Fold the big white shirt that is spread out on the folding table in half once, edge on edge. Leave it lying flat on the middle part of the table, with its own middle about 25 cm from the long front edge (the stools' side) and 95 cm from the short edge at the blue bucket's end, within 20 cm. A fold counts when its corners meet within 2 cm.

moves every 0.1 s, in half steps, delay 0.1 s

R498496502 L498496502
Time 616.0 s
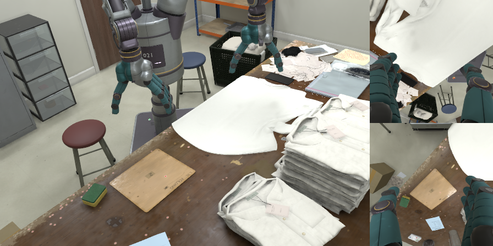C536 R435703561500600501600500503202t500381732i537616735m500616735r463616735e397549644 L569712648500600500400500496202t500620732i537383734m500383734r463383734e535528693

Li500497499r500497499
Li500483493r500483493
R497498503 Li500472487r500472487
Li500463478r500463478
L496496501
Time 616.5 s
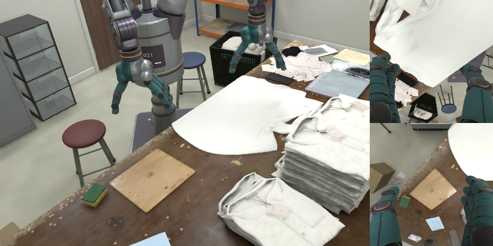C536 R435703562500600501600500503202t500381732i537616735m500616735r463616735e397549644 L569712648500600500400500496202t500620732i537362726m500383734r463362726e535528693

Li500480484r500480484
Li500489491r500489491
hold
R498496502 L498496502
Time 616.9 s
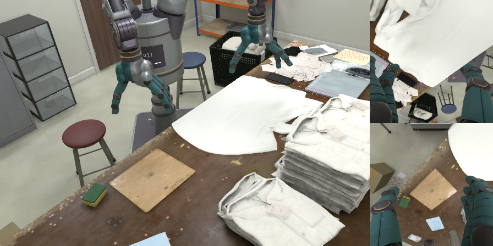C536 R435703562500600501600500503202t500381732i537616735m500616735r463616735e397549644 L569712648500600500400500496202t500620732i537337707m500383734r463337707e535528693

Ri500504499r500504499
Ri500517493r500517493
Ri500528487r500528487
Ri500537478r500537478
Ri500527482r500527482
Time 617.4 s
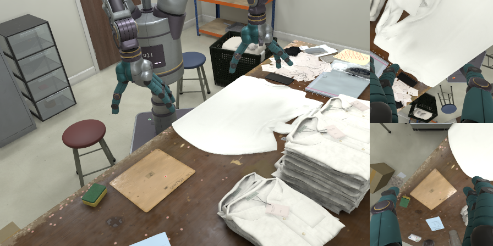C536 R435703562500600501600500503202t500381732i537638726m500616735r463638726e397549644 L569712648499600500400499496202t500619732i537336706m500383734r463336706e535528693

Ri500520485r500520485
Ri500511491r500511491
hold
Rt500501500i500501499r500501499 Lm500501500
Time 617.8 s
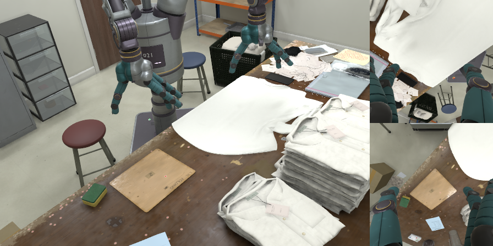C536 R435703562500600501600500503202t500380732i537664707m500616735r463664707e397549644 L569712648499600500400499496202t500619732i537336706m500383734r463336706e535528693

R505500503500502500500t500506500m500494500 L501500506500502500500t500494500m500506500
R513508503500506500500t500512500m500489500 L507504511500506500500t500488500m500512500
R528516504500510500500t500511500m500489500 L514510517500510500500t500489500m500512500
R536522504498514500500t500510499m500489499 L519514520500514498500t500491500m500511500
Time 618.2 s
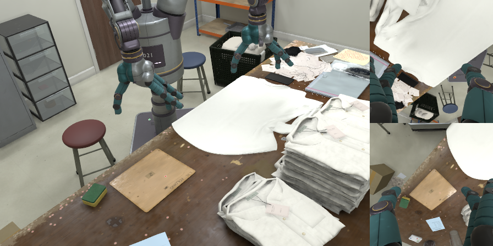C536 R437704562500600501600500500191t500389732i537662709m500608735r463662709e398550644 L570713649499600500400499499190t500611732i537336706m500393735r463336706e536528693

R544526504498518500500t500507499m500489499 L524518525500518498500t500493500m500511500
R548530505498520498500t500506500m500489500 L525522529500520500500t500494500m500511500
R552532505498520498500t500506500m500488500 L527522531500520500500t500494499m500511499
R553534507498520498500t500507500m500487500 L529522530498518500500t500493499m500511500
